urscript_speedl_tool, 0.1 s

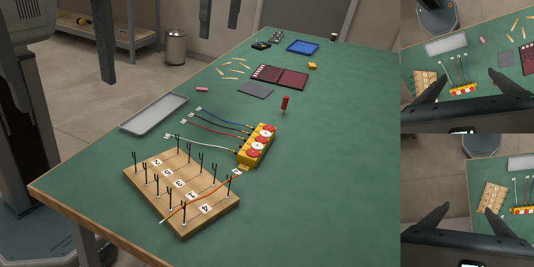R -165 189 367, 2 100 0, 68 -1 73, 110. L 67 223 832, 0 100 0, 60 0 80, 128. Camera 1344, 4 57 82, 100 -7 0

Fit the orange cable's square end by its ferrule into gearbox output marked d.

speedl(in_tool([-0.027, 0.037, 0.074, -0.12, -0.05, 0.68]), a=5) # right
rq_move(50) # right
speedl(in_tool([0.006, 0.022, 0.001, 0.00, 0.00, 0.00]), a=5) # left
rq_move(0) # left
